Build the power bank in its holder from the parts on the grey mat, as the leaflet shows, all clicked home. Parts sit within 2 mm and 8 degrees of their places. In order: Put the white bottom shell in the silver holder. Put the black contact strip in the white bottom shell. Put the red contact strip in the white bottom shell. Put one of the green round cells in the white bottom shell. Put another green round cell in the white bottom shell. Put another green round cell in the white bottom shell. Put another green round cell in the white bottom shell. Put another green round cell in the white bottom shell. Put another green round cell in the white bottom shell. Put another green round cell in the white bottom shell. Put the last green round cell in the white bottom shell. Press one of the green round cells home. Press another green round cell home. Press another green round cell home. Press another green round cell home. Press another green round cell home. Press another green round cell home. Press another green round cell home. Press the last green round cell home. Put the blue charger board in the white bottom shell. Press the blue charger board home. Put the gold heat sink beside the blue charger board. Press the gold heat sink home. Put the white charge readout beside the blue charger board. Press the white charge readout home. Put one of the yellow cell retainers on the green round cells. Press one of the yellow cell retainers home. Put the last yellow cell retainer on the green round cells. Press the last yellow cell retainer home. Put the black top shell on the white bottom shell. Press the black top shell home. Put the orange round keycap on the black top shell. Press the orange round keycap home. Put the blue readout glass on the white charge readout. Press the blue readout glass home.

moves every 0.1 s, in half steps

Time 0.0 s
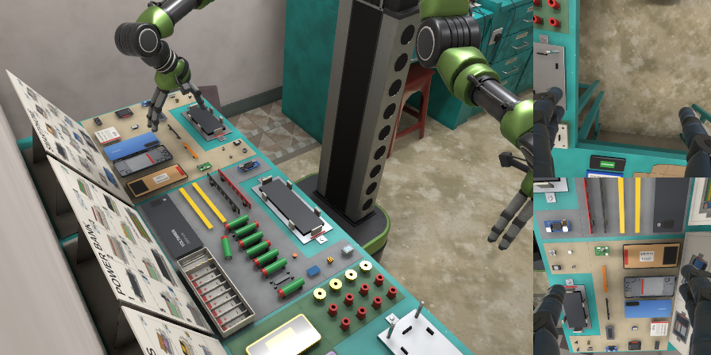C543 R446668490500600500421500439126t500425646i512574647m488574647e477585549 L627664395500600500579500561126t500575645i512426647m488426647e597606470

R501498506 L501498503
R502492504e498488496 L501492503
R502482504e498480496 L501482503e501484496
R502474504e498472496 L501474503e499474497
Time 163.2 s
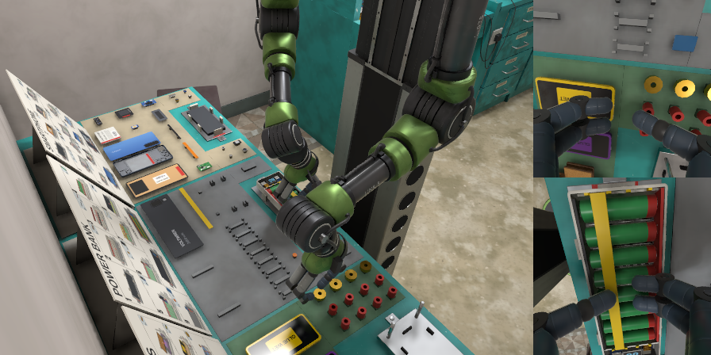C543 R523713455494600496418493444015t500486625i512518631m488518631e510620526 L528701379490599492582513556020t500519630i512482631m488482631e583621425

R493506496t500489511
R491490496t500488511
R476474496t500488510
R455464499500500500500t500489508
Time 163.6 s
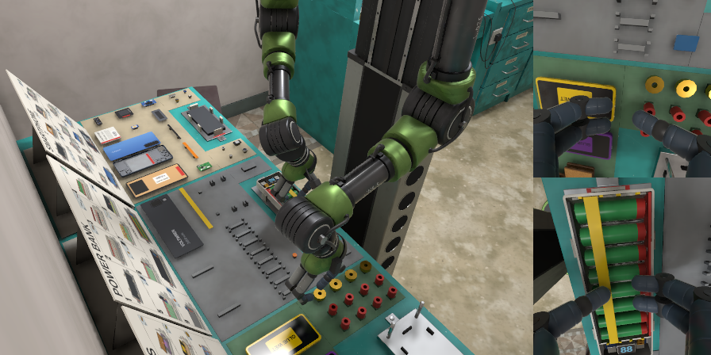C543 R521710454494600495418492444024t500477635i512518631m488518631e510620527 L527701379490599493582512556020t500519630i512482631m488482631e583621425

R420468502
R388478503501500498500t500502497
R364490507504500498500t500507494
R352496506504500498500t500507494
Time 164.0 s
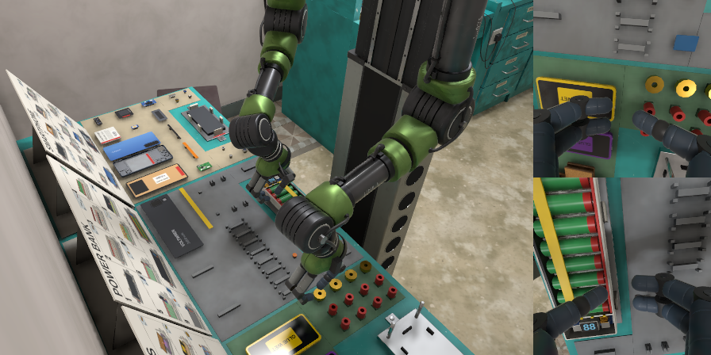C543 R503707455496600496418494444023t500478632i512518631m488518631e515620525 L527701379490599493582513556020t500519630i512482631m488482631e583621425

R349498504504500498500t500504496
R346498504504500498500t500502498
R346498504503502499500
R348500506501502503500
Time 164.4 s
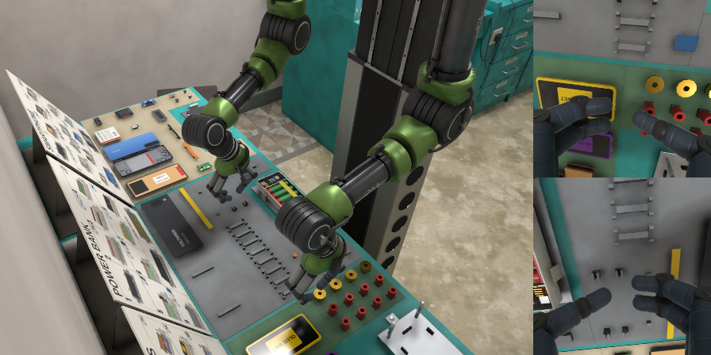C543 R482706455498600497417497444020t500481630i512518631m488518631e514622514 L527701379490599493582512556020t500519630i512482631m488482631e583621425

R350506507501502503500
R360512506503500499500
R394526505504500498500
R434536502507498497500
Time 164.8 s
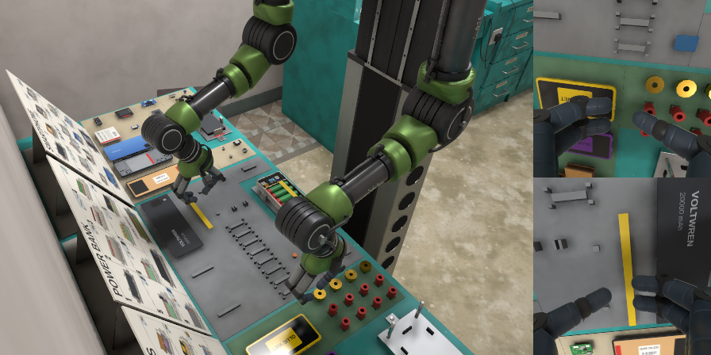C543 R458709455499600498417498444020t500481630i512518631m488518631e504621502 L527701379490599493582512556020t500519630i512482631m488482631e583621425

R469532504507500497500
R489518502
hold
hold
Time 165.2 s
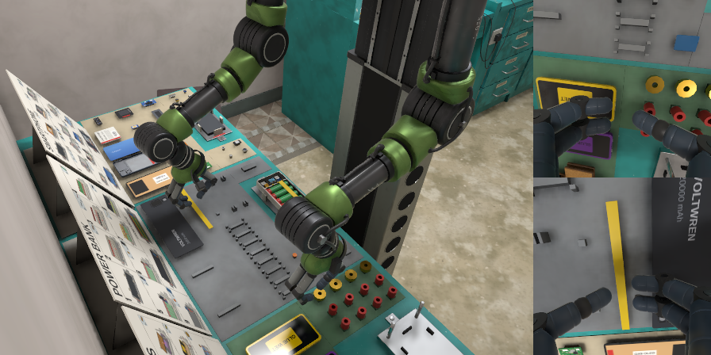C543 R456713456500600500417500444020t500481630i512518631m488518631e500621498 L527701379490599493582512556020t500519630i512482631m488482631e583621425

hold
hold
R500514500t500504500i500497500m500497500
R500528500t500504498i500497499m500497499
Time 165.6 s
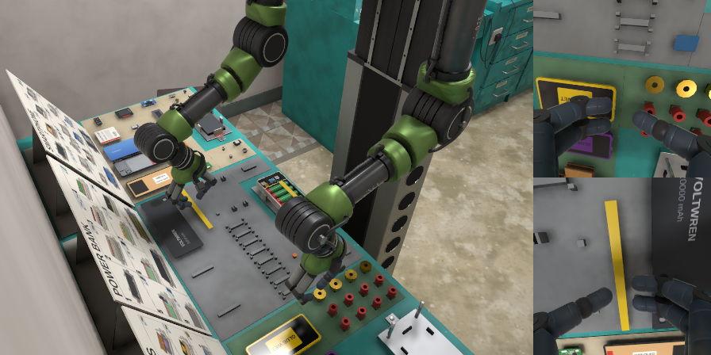C543 R456713455500600500417500444018t500482630i512517631m488517631e499621498 L527701379490599493582512556020t500519630i512482631m488482631e583621425

R502538501t500503500i500497500m500497500
R502538501t500504498i500496499m500496499
R502526501t500499500i500499500m500500501
Rt500499501
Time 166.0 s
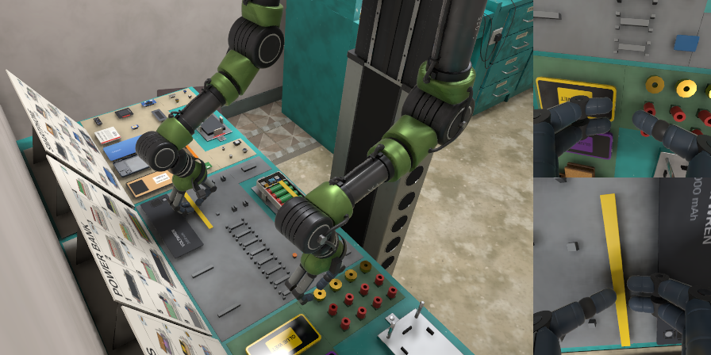C543 R456719455500600500417500444012t500485628i512514630m488514631e497620496 L527701379490599493582512556020t500519630i512482631m488482631e583621425

Rm500501500
hold
hold
R502500504
hold
R503500502
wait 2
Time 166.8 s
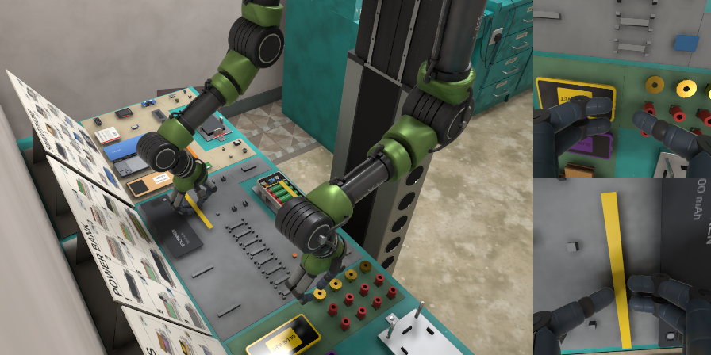C543 R456720456500600500417500444013t500484630i512514630m488514630e497620496 L527701379490599493582512556020t500519630i512482631m488482631e583621425

hold
Rt500504500i500496500m500496500
Rt500505500i500495500m500495500
Rt500505500i500495500
Rt500505500i500495500m500495500
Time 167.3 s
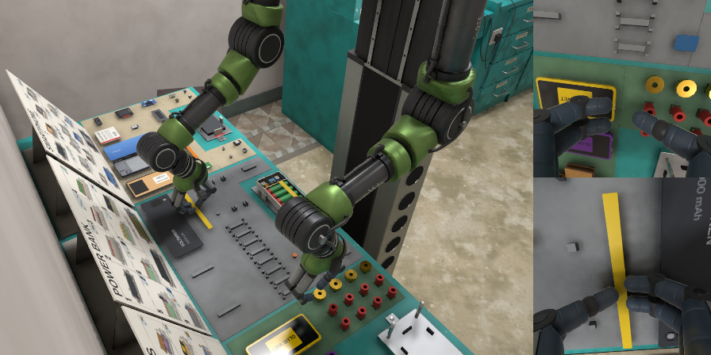C543 R456719456500600500417500444005t500488630i512510631m488510631e497620496 L527701379490599493582512556020t500519630i512482631m488482631e583621425

Rt500501499i500499500m500499500
Rt500503497i500498498m500498498
R502500504500498500500
R501498503t500503499i500497499
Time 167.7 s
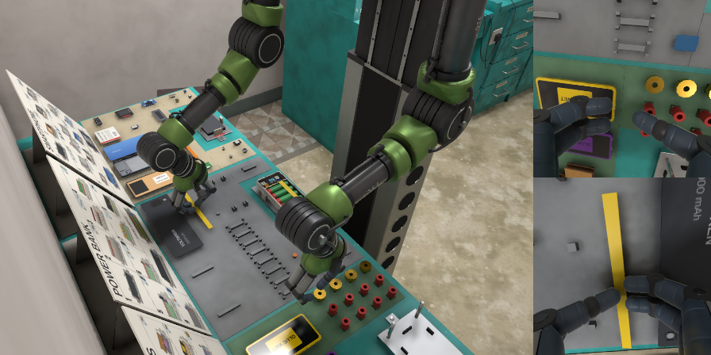C543 R456719456500600500417500444003t500490628i512510630m488510630e497620496 L527701379490599493582512556020t500519630i512482631m488482631e583621425

R501492503m500498499
R502468501
R506446502499500502500t500503499i500498499m500498500
R532432499494502506500
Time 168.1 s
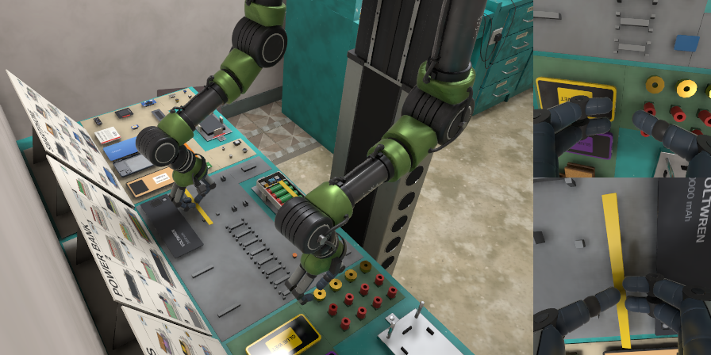C543 R456714456500600500417500444003t500490630i512509631m488509630e499621497 L527701379490599493582512556020t500519630i512482631m488482631e583621425

R562432497492502509500
R601450495494502506500
R629470494500500500500
R646488493503500495500
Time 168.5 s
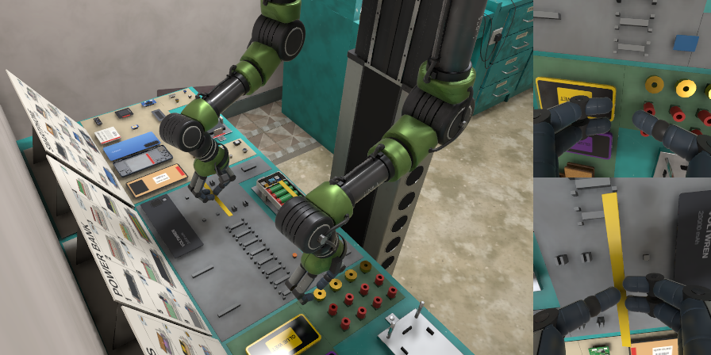C543 R472707455497600498417496444003t500490630i512509631m488510631e510622508 L527701379490599493582512556020t500519630i512482631m488482631e583621425

R651496492504498493500
R654500491
R656502492
R657502493501500496500
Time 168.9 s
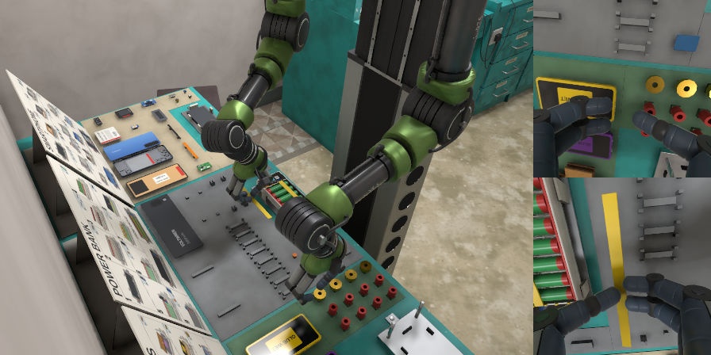C543 R493707453498600500417499444003t500490630i512509631m488510631e514621517 L527701379490599493582512556020t500519630i512482631m488482631e583621425

R652502494
R629500496
R599500498
R560500499
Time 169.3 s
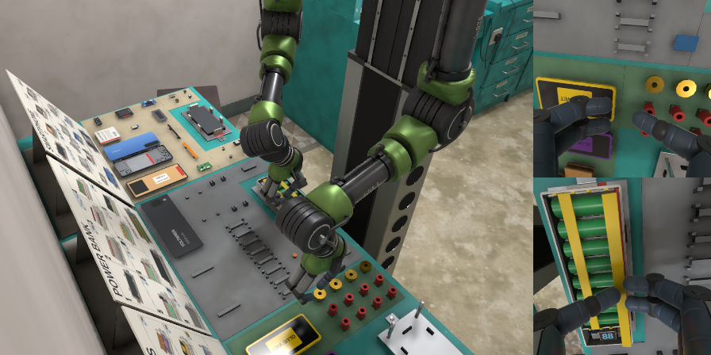C543 R516707452499600500418499443003t500490630i512510631m488510631e512621522 L527701379490599493582512556020t500519630i512482631m488482631e583621425

R532500499
hold
Rt500503497
hold
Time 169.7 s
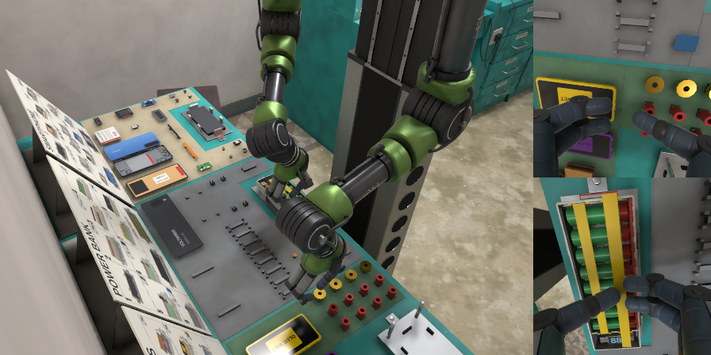C543 R518707452500600500417500444003t500490629i512510631m488510631e512621522 L527701379490599493582512556020t500519630i512482631m488482631e583621425

hold
R503512502
R502522504
R502530504
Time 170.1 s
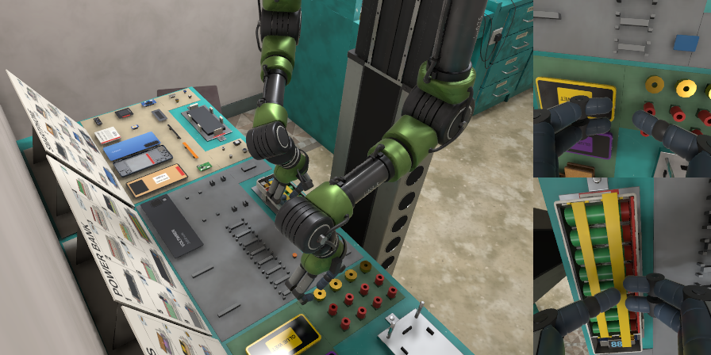C543 R518709452500600500417500444003t500490629i512510631m488510631e512621522 L527701379490599493582512556020t500519630i512482631m488482631e583621425

R502530501
R502520501
hold
R502504501
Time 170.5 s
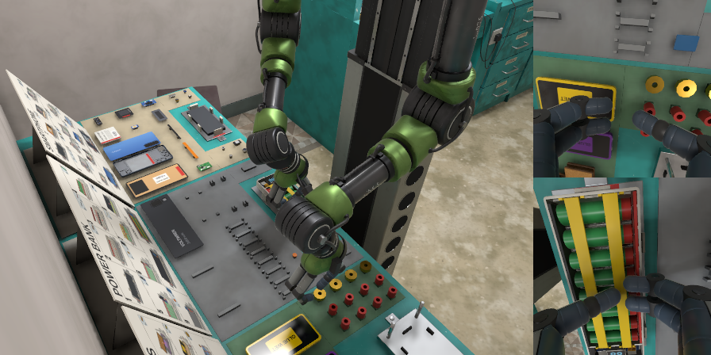C543 R519712452500600500417500444003t500490628i512510631m488510631e512621521 L527701379490599493582512556020t500519630i512482631m488482631e583621425

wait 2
Rt500502499i500498499m500498499
Rt500501500i500499500m500499500
Rt500499500i500501500m500501500
Rt500498500i500502500m500502500
Rt500496500i500504500m500504500
Rt500495500i500505500m500505500
Rt500493501i500507500m500507500
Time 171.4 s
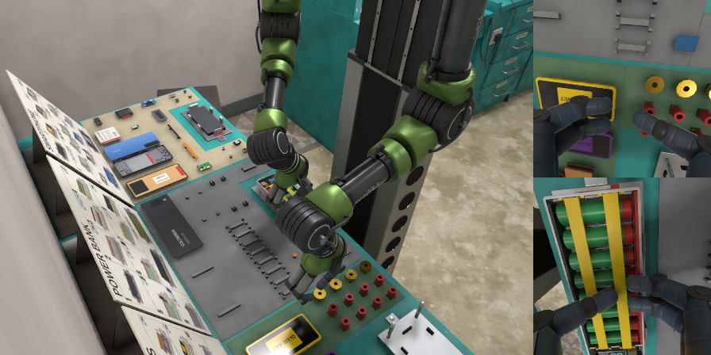C543 R519712452500600500417500444009t500486628i512513631m488513631e511621521 L527701379490599493582512556020t500519630i512482631m488482631e583621425

Ri500507500m500507500
Ri500506500m500506500
hold
R500498500
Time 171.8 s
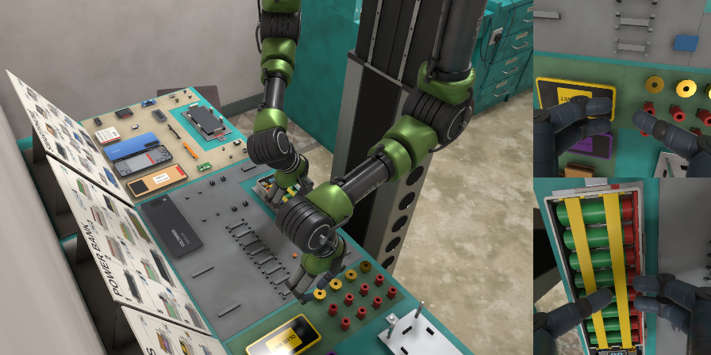C543 R519712452500600500417500444020t500481629i512519630m488519630e511621521 L527701379490599493582512556020t500519630i512482631m488482631e583621425

R495490497498500503500m500502501
R490482493496500507500m500501501
R485480490492500512500i500499500m500499500
R483482489491500513500i500498500m500498500
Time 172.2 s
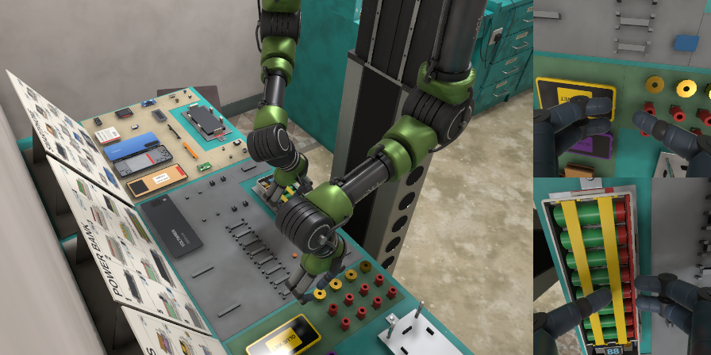C543 R517710451497600498417497444022t500481629i512520630m488520631e512621522 L527701379490599493582512556020t500519630i512482631m488482631e583621425

R487488491
hold
hold
hold
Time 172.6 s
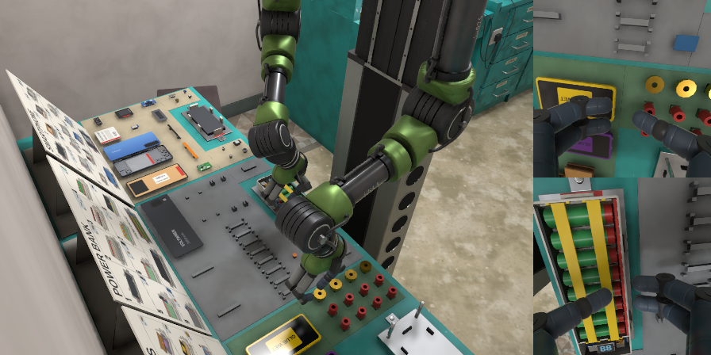C543 R515709450493600495418492444020t500481629i512518630m488519631e512621523 L527701379490599493582512556020t500519630i512482631m488482631e583621425

hold
hold
R501510503
R499520504
R501528503
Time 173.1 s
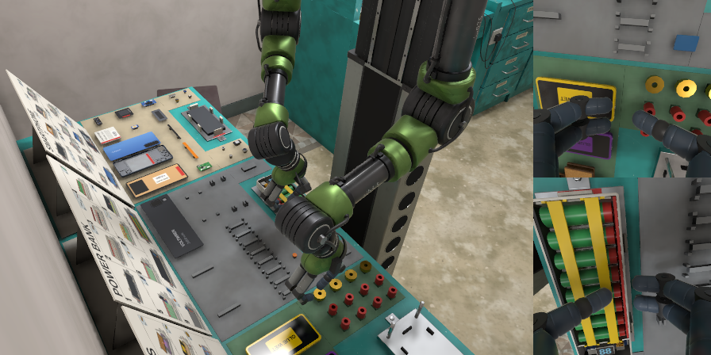C543 R515711450493600495418492444020t500481629i512518630m488518631e512621522 L527701379490599493582512556020t500519630i512482631m488482631e583621425

R501528503
R502526501
R499530502t500498502
Rt500496504
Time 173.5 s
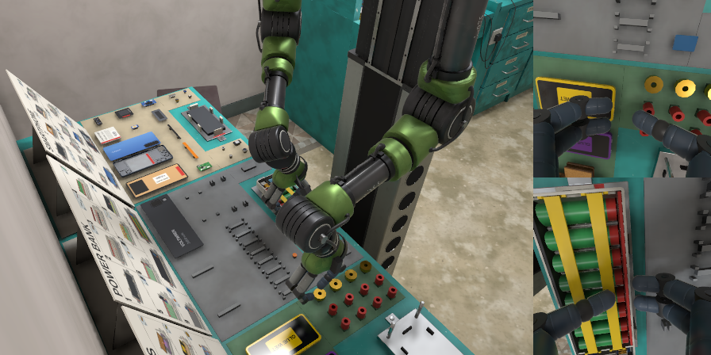C543 R516713451494600496418492444017t500485625i512518630m488518631e511621521 L528701379490599493582513556020t500519630i512482631m488482631e583621425

Rt500495506
Rt500493508
Rt500492509
Rt500491510
Rt500490511
Rt500489512
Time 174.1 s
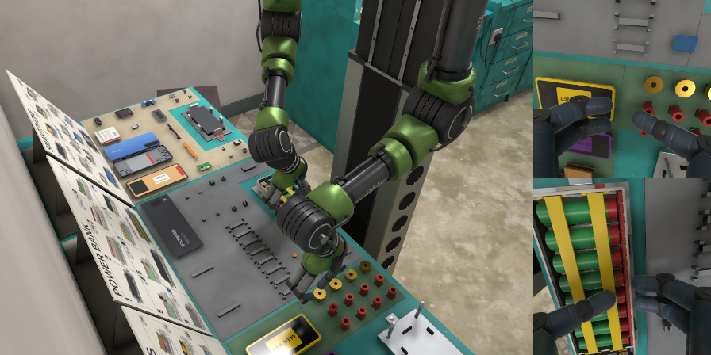C543 R516713451494600496418493444016t500485625i512518630m488518631e511621521 L528701379490599493582513556020t500519630i512482631m488482631e583621425

R497512498t500488512
R497500498t500487512
R497482498t500486511
R497468501t500486509
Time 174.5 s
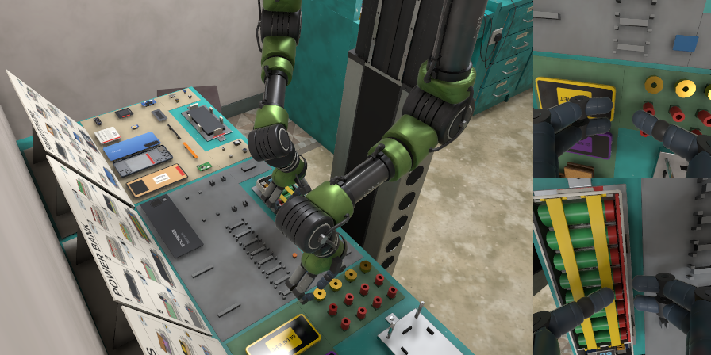C543 R515711450494600495418492444019t500482631i512518630m488518631e512621522 L527701379490599493582513556020t500519630i512482631m488482631e583621425

R501460503
R502460504t500494502
R502468501t500506495
Rt500509493
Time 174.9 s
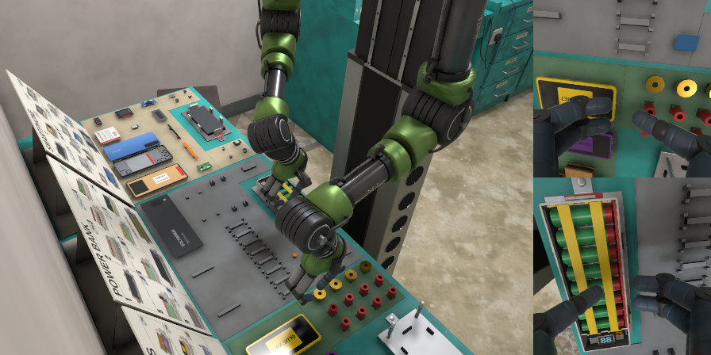C543 R515705450493600495418492444028t500473636i512518630m488518631e512620524 L527701378490599493582512556020t500519630i512482631m488482631e583621425

Rt500508494
L500500500
hold
R502500501t500501499
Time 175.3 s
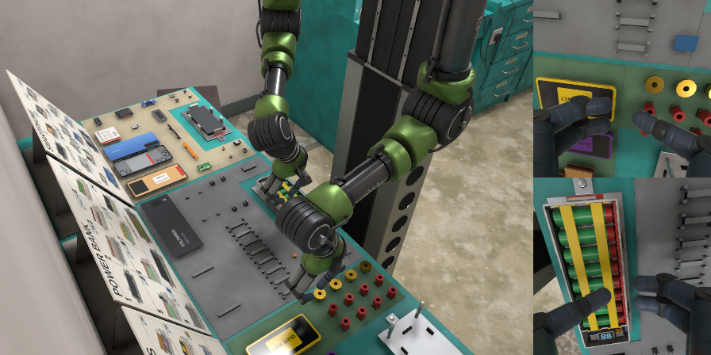C543 R515704450493600495418492444021t500480630i512518630m488518631e512620525 L527701379490599493582512556020t500519630i512482631m488482631e583621425

Ri500500501
Rt500493506i500506506m500506506
Rt500476516i500523515m500523515
Rt500457516i500542516m500542516
Rt500457509i500547509m500546509
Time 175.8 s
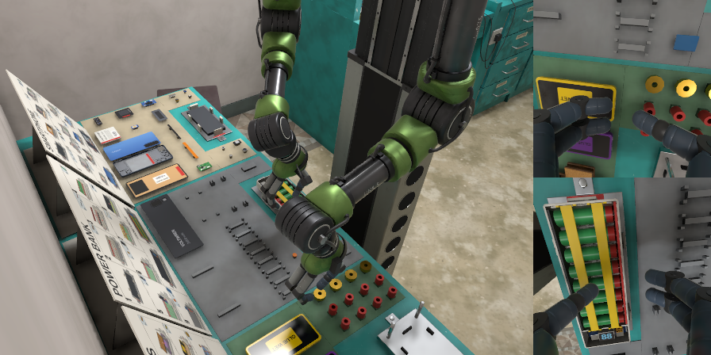C543 R515704450493600495418492444067t500457645i512541646m488541646e512620525 L527701379490599493582512556020t500519630i512482631m488482631e583621425

Ri500532501m500532501
Rt500484498i500515498
hold
Rm500502499
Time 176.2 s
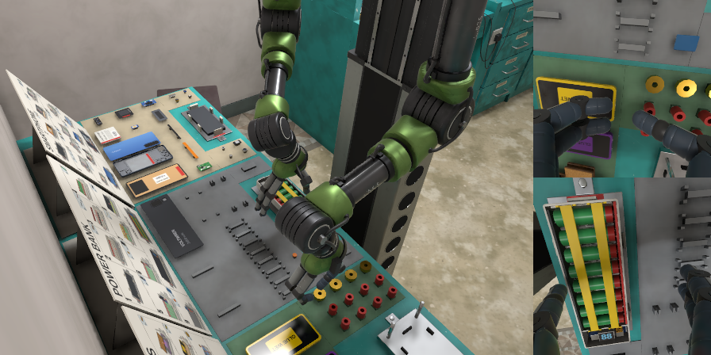C543 R515704450493600495418492444126t500426646i512573647m488573647e512620525 L527701379490599493582512556020t500519630i512482631m488482631e583621425

R497500501t500504500i500497500m500497500
R484500499t500512500i500489500m500489500
R464500496t500511500m500489500
R429500492501500498500t500510499i500490499m500490499
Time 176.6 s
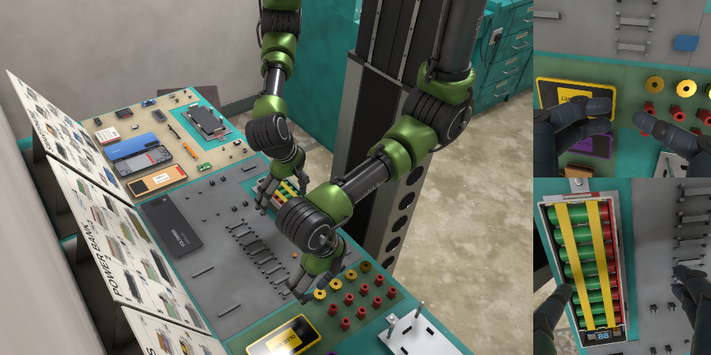C543 R513704450493600495418492444111t500435646i512564647m488563647e512620524 L527701379490599493582512556020t500519630i512482631m488482631e583621425

R398500488t500511499i500490499m500490499
R376500485502500497500t500510500i500490500m500490500
R366500486504500498500t500509501i500494501
R361498483504500498500t500503500i500498500m500497500
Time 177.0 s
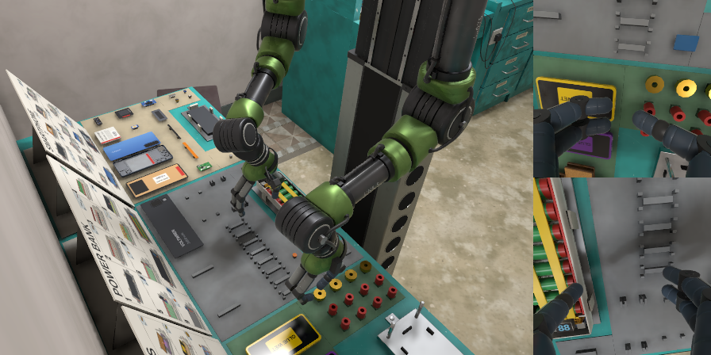C543 R495705448496600496418494444088t500447646i512553647m488552647e514621516 L527701379490599493582513556020t500519630i512482631m488482631e583621425

R358498483t500508500i500494500m500494500
R358498483t500519499i500486500m500486500
R358498486499500502500t500498500i500500499m500501500
R358498486
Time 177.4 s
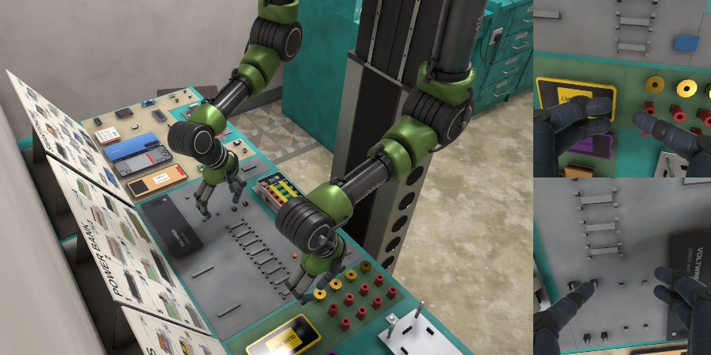C543 R473704444497600497417495444068t500459646i512544647m488544647e507622504 L527701378490599493582512556020t500519630i512482631m488482631e583621425

R358500486
R360502484504500498500i500503500
R368506485509498494500
R401518487
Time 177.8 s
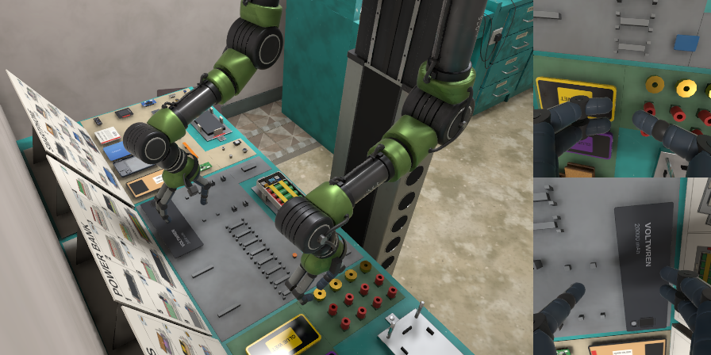C543 R450705442498600498417497444086t500448646i512551646m488551647e493619491 L527701379490599493582512556020t500519630i512482631m488482631e583621425

R438528493
R472524499503500499500
hold
hold
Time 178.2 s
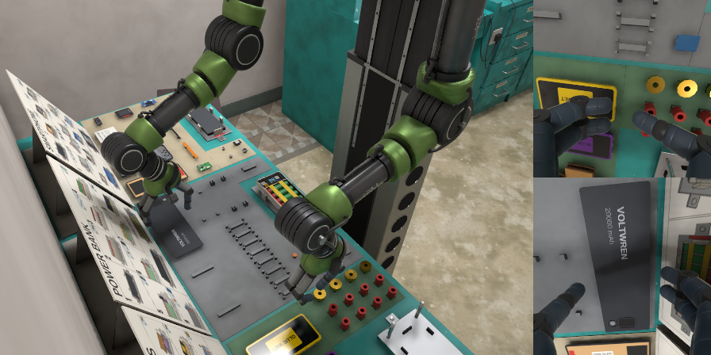C543 R442709441500600500418500443086t500448646i512551647m488551647e485615484 L527701378490599493582512556020t500519630i512482631m488482631e583621426

hold
hold
hold
R502518501
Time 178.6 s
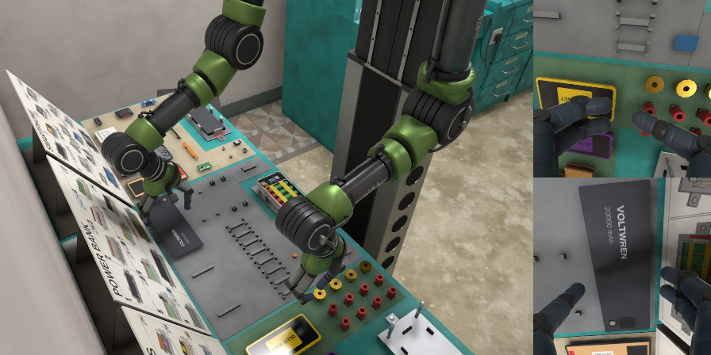C543 R442709441500600500418500443086t500448646i512551647m488551647e485615484 L527701379490599493582512556020t500519630i512482631m488482631e583621425

R503534502
R503546502
R502546501
R502532501
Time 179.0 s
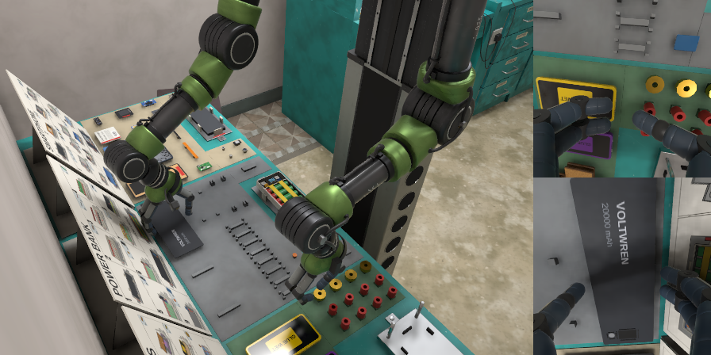C543 R443714441500600500418500443086t500448646i512551647m488551647e481613481 L527701379490599493582512556020t500519630i512482631m488482631e583621425

R502518501
hold
hold
hold
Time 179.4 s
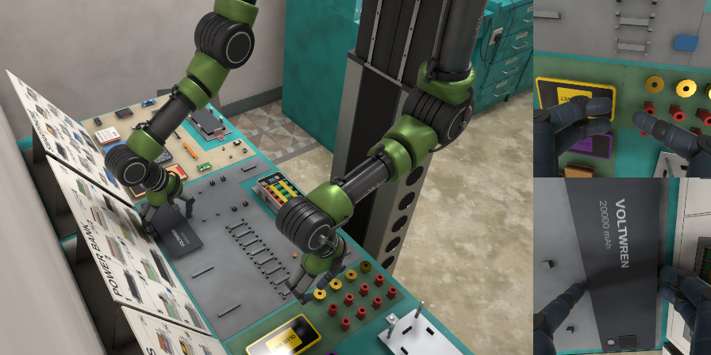C543 R443717441500600501418500443085t500448646i512551647m488550647e479612479 L527701379490599493582513556020t500519630i512482631m488482631e583621425

hold
Rt500505500i500495500m500495500
hold
Ri500495500
R503504502t500506500i500494500m500495500
Rm500495500
Ri500499500m500495500
Rt500506500m500499500
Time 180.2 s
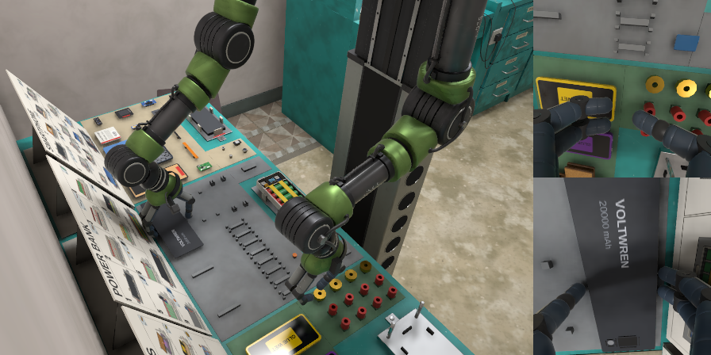C543 R443717441500600501418500443082t500449645i512549646m488549646e480612479 L527701379490599493582512556020t500519630i512482631m488482631e583621425

hold
Rt500507500
hold
Rt500507501
Rt500507501
Rm500499501
Ri500499500m500499500
hold
Rm500499500
hold
Rt500503500i500497500m500497500
R500494500
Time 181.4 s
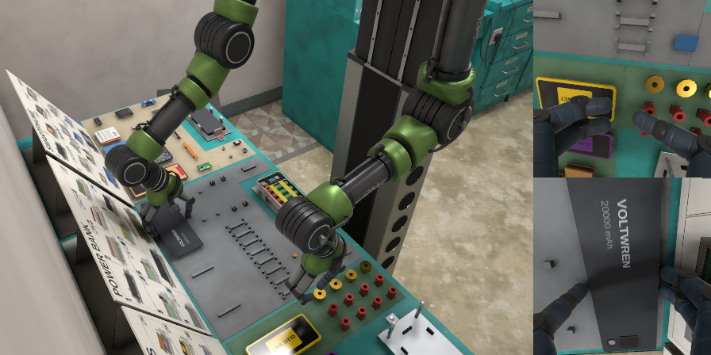C543 R443717441500600501418501443081t500452645i512550646m488550646e479612479 L527701379490599493582512556020t500519630i512482631m488482631e583621425

R500478500
R506452502496500502500i500497501
R520424506495500504500t500503500i500497500m500497500
R551422514494502506500t500503500i500497500
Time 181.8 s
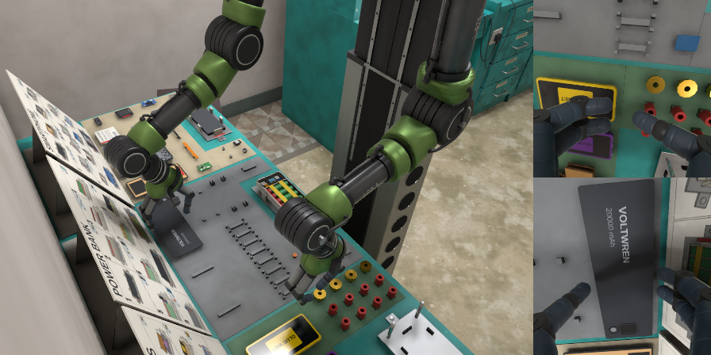C543 R444710441499600499418499443074t500456645i512547646m488547646e485615484 L527701378490599493582512556020t500519630i512482631m488482631e583621425

R590444523493502507500t500505500i500495500m500494500
R601470525494502506500t500505500i500494500
R575488521t500505500i500494500m500494500
Rt500505500i500495500m500495500
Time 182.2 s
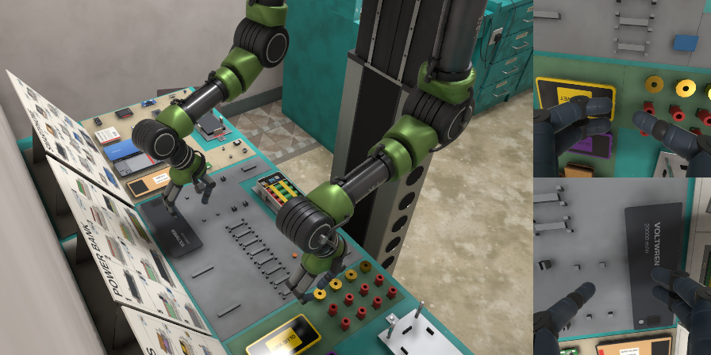C543 R457704444496600496417494444062t500461645i512540646m488541646e499620496 L528701379490599493582513556020t500519630i512482631m488482631e583621425

Rt500505500i500495500m500495500
Rt500505500i500495500m500495500
Rt500505500i500495500m500495500
Rt500505500i500495500m500495500
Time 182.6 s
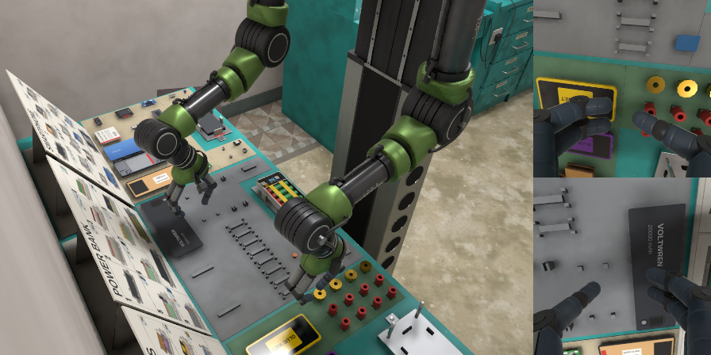C543 R458705444496600496417495444050t500467645i512535646m488535646e501621497 L527701378490599493582512556020t500519630i512482631m488482631e583621425

Rt500505500i500495500m500495500
Rt500505500i500495500m500495500
Rt500505500i500495500m500496500
Rt500505500i500495500m500496500
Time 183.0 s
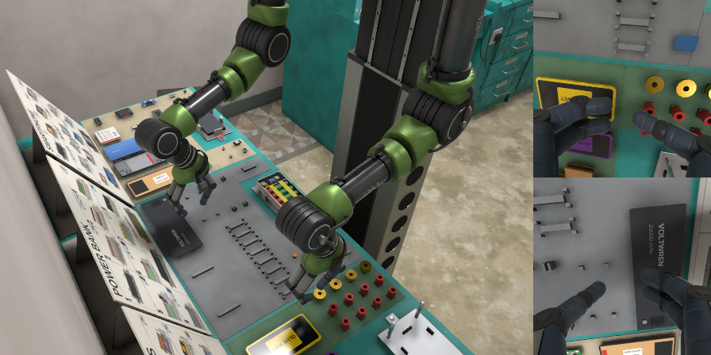C543 R458704444496600496417495444039t500473645i512529646m488530646e501621498 L527701379490599493582512556020t500519630i512482631m488482631e583621425

Rt500505500i500495500m500496500
Rt500504500i500495500m500496500
Rt500504500i500496500m500496500
Rt500504500i500496500m500496500
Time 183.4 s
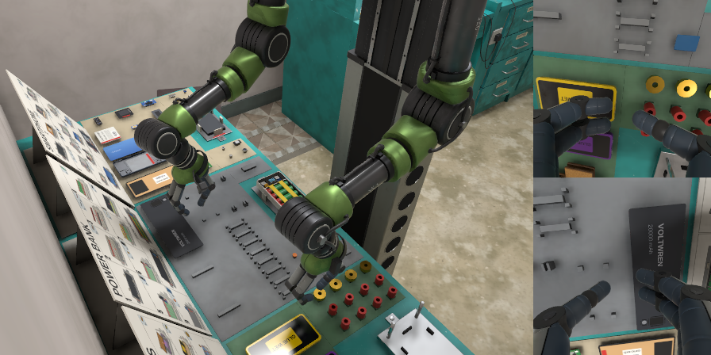C543 R458704444496600496417495444028t500479645i512524646m488525646e501621497 L527701378490599493582512556020t500519630i512482631m488482631e583621425

Rt500504500i500496500m500496500
Rt500504500i500496500m500496500
Rt500504500i500496500m500496500
Rt500504500i500496500m500496500
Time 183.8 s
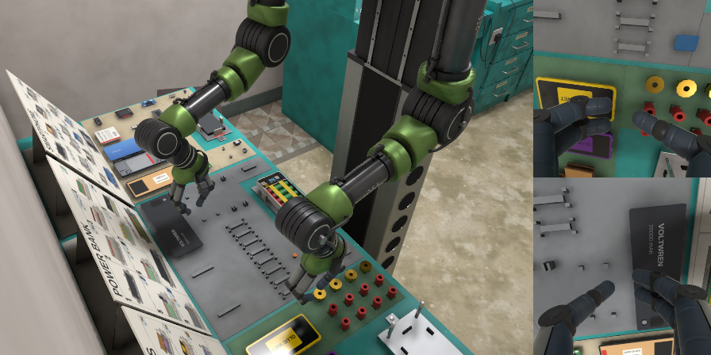C543 R458704444496600496417495444019t500484645i512519646m488520646e501621497 L527701379490599493582512556020t500519630i512482631m488482631e583621425

Rt500504500i500496500m500496500
Rt500504500i500496500m500496500
Rt500504500i500496500m500496500
Rt500504500i500496500m500496500
